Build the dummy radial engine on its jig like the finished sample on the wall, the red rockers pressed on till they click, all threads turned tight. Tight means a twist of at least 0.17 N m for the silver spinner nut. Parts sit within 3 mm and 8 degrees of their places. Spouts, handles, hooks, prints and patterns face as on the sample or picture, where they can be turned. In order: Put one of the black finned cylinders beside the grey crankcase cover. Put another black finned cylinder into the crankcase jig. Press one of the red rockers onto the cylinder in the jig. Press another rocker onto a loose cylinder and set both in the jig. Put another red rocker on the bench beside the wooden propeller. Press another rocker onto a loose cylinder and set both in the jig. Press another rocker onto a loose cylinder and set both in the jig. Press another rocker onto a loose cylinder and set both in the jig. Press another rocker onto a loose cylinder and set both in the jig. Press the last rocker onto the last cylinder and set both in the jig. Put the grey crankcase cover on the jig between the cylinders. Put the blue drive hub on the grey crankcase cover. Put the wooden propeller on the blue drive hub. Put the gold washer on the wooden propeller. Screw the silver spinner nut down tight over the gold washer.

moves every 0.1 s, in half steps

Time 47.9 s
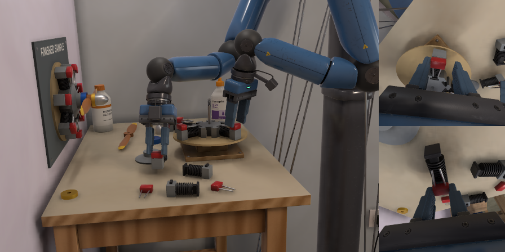C514 R476583509494591460599500484029e536527589 L530570533485598515431500428044e614534510

R591430508 L489488414500490500500
R597426524 L480512399498486499500
R592436544501496498500 L473528391498484499500
R585452560501494498500 L468536387497484501500
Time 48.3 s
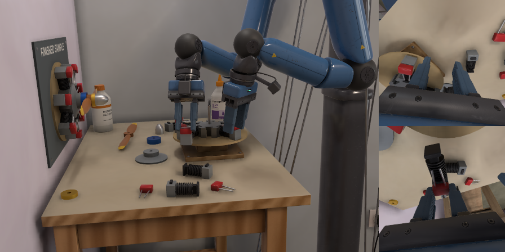C514 R497567514493591460599500485029e549534597 L526571512484598514438501421044e609536524

R570472569501494498500 L463542387497484501500
R554490570501496498500 L460548390498484499500
R534502551 L458560400498484499500
R516506527 L458568413497488501500
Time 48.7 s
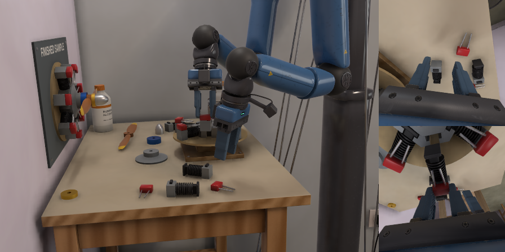C514 R508564527495591460599500487029e558539609 L518580491483598512447501415044e594539524

R505504509 L470556440497492501500
R502502501 L484536468
L492518488
R501500503
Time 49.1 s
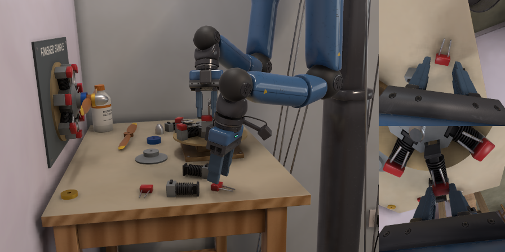C514 R509564528496592460599499488029e559539610 L513591480482598510451500413044e588540521

L501500503500500500500
hold
L500500500
hold
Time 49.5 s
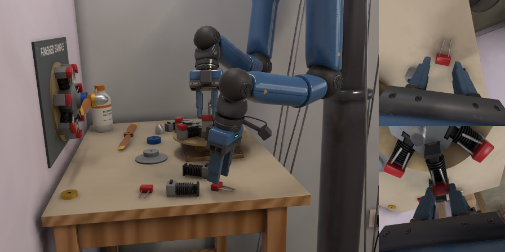C514 R510564529495591460599499488029e559539610 L513591480482598510451500413044e588540521

R501500498
R500504496 L500506500500502500500
R501508494 L498512499
R500514496499498502500 L497518501500502500500
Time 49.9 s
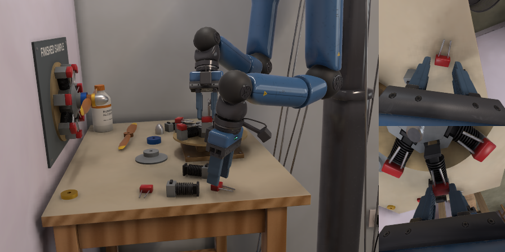C514 R510565528496592460599499488029e559539610 L513592480482598510450500413044e588540521

R500520500 L497522503500502500460
R499530502500500500500 L497520503500502500460
R499536502 L495514502500502500460
R498526499 L497506501
